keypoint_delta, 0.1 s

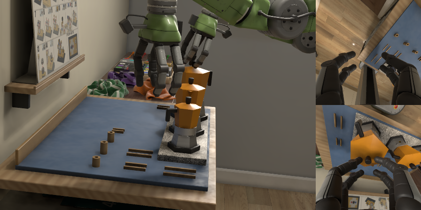R 120 283 1585, -34 94 -8, 25 0 -97, 27, tips 18 -21 146, 18 22 146, -18 19 146, -18 -19 146. L 14 244 1050, 0 100 0, -48 0 88, 61, tips 18 38 146, 18 -38 147, -18 -38 147, -18 38 147. Base. Camera 1329, 2 26 96, 100 -8 0

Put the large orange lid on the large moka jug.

R497483501501501495499501504t500499500i500499500m500501500r500499500 L500500500t500500500i500499500m500500500r500500500 B500500500
